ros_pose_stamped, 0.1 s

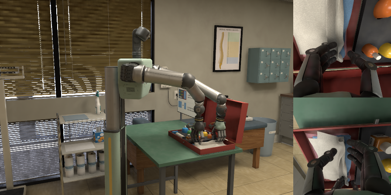R 495 35 55, 0 0 -100, -59 80 0, 26, tips 0 -23 145, 23 21 147, 0 21 147, -23 21 147. L 631 149 45, -8 11 -99, -57 81 14, 28, tips 0 23 145, 23 -22 147, 0 -22 146, -23 -22 146. Base. Camera 521 -1665 631, -23 96 -15, 97 23 0
right_pose: {position: {x: 0.4948, y: 0.0346, z: 0.0553}, orientation: {x: 0.313, y: -0.950, z: 0.001, w: 0.002}}
right_gripper: {position: 0.0257}
right_thumb: {thumb_x: 0.0000, thumb_y: -0.0228, thumb_z: 0.1451}
right_index: {index_x: 0.0230, index_y: 0.0209, index_z: 0.1470}
right_middle: {middle_x: 0.0000, middle_y: 0.0207, middle_z: 0.1470}
right_ring: {ring_x: -0.0230, ring_y: 0.0208, ring_z: 0.1467}
left_pose: {position: {x: 0.6314, y: 0.1485, z: 0.0450}, orientation: {x: 0.303, y: -0.950, z: -0.067, w: 0.022}}
left_gripper: {position: 0.0277}
left_thumb: {thumb_x: 0.0000, thumb_y: 0.0231, thumb_z: 0.1450}
left_index: {index_x: 0.0230, index_y: -0.0220, index_z: 0.1466}
left_middle: {middle_x: 0.0000, middle_y: -0.0222, middle_z: 0.1464}
left_ring: {ring_x: -0.0230, ring_y: -0.0222, ring_z: 0.1465}
base: {forward: 0.0000, left: 0.0000, turn_left: 0.000}

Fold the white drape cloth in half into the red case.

right_pose: {position: {x: 0.4962, y: 0.0322, z: 0.0614}, orientation: {x: 0.317, y: -0.949, z: 0.006, w: -0.001}}
right_gripper: {position: 0.0260}
right_thumb: {thumb_x: 0.0000, thumb_y: -0.0229, thumb_z: 0.1451}
right_index: {index_x: 0.0230, index_y: 0.0210, index_z: 0.1469}
right_middle: {middle_x: 0.0000, middle_y: 0.0208, middle_z: 0.1470}
right_ring: {ring_x: -0.0230, ring_y: 0.0210, ring_z: 0.1469}
left_pose: {position: {x: 0.6280, y: 0.1516, z: 0.0558}, orientation: {x: 0.303, y: -0.949, z: -0.086, w: 0.026}}
left_gripper: {position: 0.0281}
left_thumb: {thumb_x: 0.0000, thumb_y: 0.0242, thumb_z: 0.1447}
left_index: {index_x: 0.0230, index_y: -0.0219, index_z: 0.1465}
left_middle: {middle_x: 0.0000, middle_y: -0.0223, middle_z: 0.1464}
left_ring: {ring_x: -0.0230, ring_y: -0.0224, ring_z: 0.1465}
